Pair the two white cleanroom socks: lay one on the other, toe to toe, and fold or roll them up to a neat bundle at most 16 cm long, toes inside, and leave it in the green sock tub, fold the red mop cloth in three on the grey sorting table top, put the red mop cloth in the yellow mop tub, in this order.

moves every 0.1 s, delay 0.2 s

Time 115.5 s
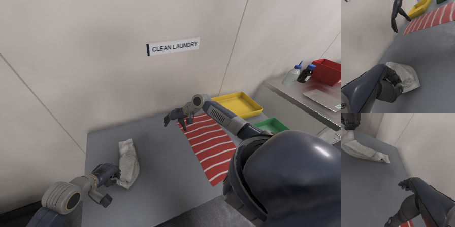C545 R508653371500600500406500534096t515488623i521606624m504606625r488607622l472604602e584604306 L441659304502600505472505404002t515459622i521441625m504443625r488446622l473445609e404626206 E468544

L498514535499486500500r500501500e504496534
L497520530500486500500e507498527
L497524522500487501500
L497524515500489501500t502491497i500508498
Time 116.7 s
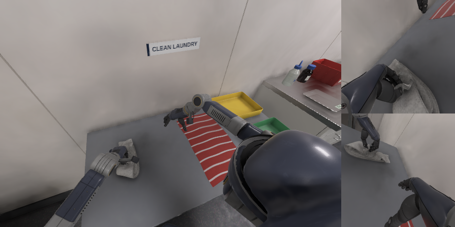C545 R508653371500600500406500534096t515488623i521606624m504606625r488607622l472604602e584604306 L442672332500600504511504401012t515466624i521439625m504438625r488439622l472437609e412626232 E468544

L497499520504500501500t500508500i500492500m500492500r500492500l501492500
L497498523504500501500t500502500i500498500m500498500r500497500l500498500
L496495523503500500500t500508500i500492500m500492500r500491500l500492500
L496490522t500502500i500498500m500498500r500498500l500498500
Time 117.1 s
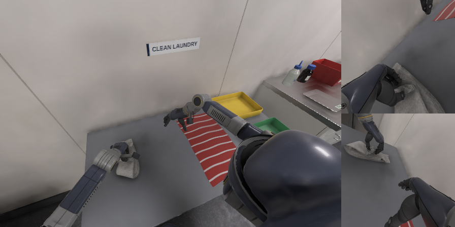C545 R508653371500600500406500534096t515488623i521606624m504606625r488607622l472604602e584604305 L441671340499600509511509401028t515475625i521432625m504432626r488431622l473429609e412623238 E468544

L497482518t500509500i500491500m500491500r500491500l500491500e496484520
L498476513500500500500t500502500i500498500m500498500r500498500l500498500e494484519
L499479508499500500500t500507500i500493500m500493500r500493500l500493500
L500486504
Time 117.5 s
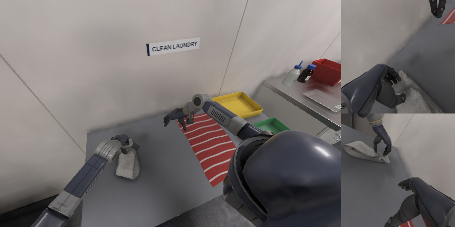C545 R508653370500600500406500534096t515488623i521606624m504606625r488607622l472604602e584604305 L440666349499599510511510401041t515481625i521425626m504425626r488424622l472422610e411618246 E468544

L499493501
hold
L500499499
hold
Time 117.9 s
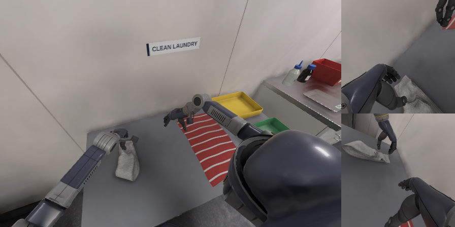C545 R508653370500600500406500534096t515488623i521606624m504606625r488607622l472604602e584604305 L440661352499600509511509401050t515486625i521420626m504420626r488420622l472418610e410615248 E468544

hold
L501497491
L503494482t500502500i500499500m500499500r500499500l500499500
L506492470500503500500
L508493460500506500500t500503500i500497500m500498500r500498500l500498500
L509496454501511500500m500497500r500497500l500498500e493515460
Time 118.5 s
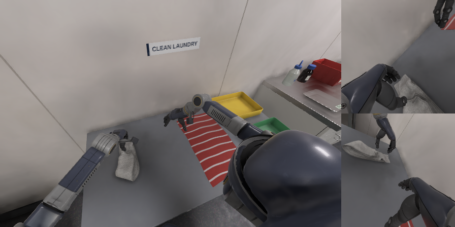C545 R508653370500600500406500534096t515488623i521606624m504606625r488607622l472604602e584604305 L441660348499600509511509401052t515486625i521420625m504420626r488419622l472417610e410617246 E468544

L509499453502515500500t500504500i500496500m500496500r500496500l500496500e494514456
L509502455502516500500e496512456
L509503459502516500500t500503500i500497500m500497500r500497500l500497499
L506502470502512499500
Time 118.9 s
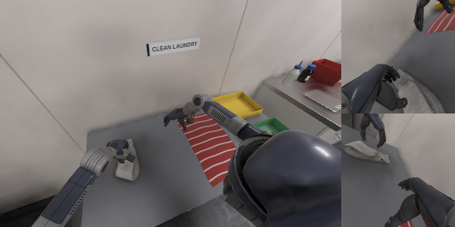C545 R508653371500600500406500534096t515488623i521606624m504606625r488607622l472604602e584604306 L444658328501599512493512401059t515490625i521416626m504416626r488415622l472413610e407626224 E468544

L504501481501508499500
L502500490
hold
hold
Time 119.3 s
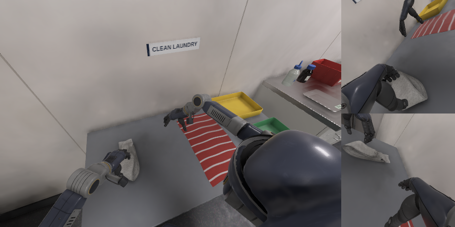C545 R508653371500600500406500534096t515488623i521606624m504606625r488607622l472604602e584604306 L447659318504599514478515403063t515492625i521414626m504414626r488413622l472411609e407627215 E468544

hold
L500504498
L500510498
L499519497
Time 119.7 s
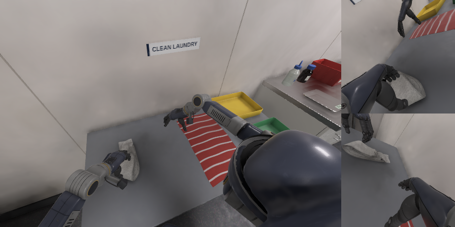C545 R508653371500600500406500534096t515488623i521606624m504606625r488607622l472604602e584604306 L447659317504599514478514404063t515492625i521414626m504414626r488413622l472411609e407627215 E468544

L499525497
L500525497
L500523498
L500518498
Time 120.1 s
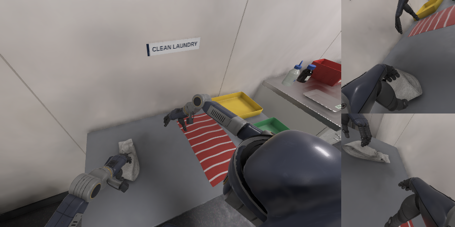C545 R508653371500600500406500534096t515488623i521606624m504606625r488607622l472604602e584604306 L447668316504599514478514404063t515492625i521414626m504414626r488413622l472411609e410630211 E468544

L500512498
L499507499
L499505499t500497500i500503500m500503500r500503500l501504500
L500505500i500502500m500501500r500506500l501506500
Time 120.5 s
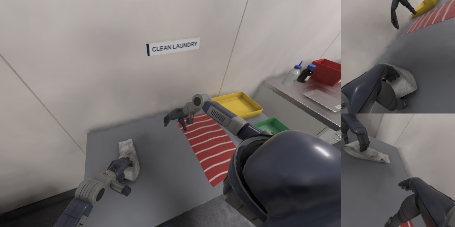C545 R508653371500600500406500534096t515488623i521606624m504606625r488607622l472604602e584604306 L447674316504599514478514404064t515492625i521414626m504414626r488413622l472411609e412630210 E468544

L500505501t501491500i500504500m500503500l500506500
L500505502501500500500t501485499i500506500m500504499r500504500
L500504503502500500500t501486499i500505500m500503499
L500504503t501484498i500507499m500505499r500503500l500503500
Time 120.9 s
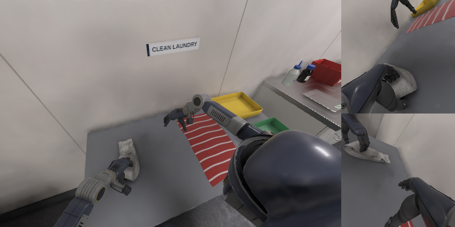C545 R508653371500600500406500534096t515488623i521606624m504606625r488607622l472604602e584604306 L447675317504599513478514404062t515493624i521416626m504415626r488418622l473417609e411630212 E468544

L500503502502500500500t501486498i500509499m500507500r500506500l500506500
R500499499 L500502502502500500500t500488499i500508499m500507500r500507500l500506500
L500501501502500500500t500491499i500507499m500507500r500507500l500506500
L500501501t500493499i500507499m500507499r500506500l500506500
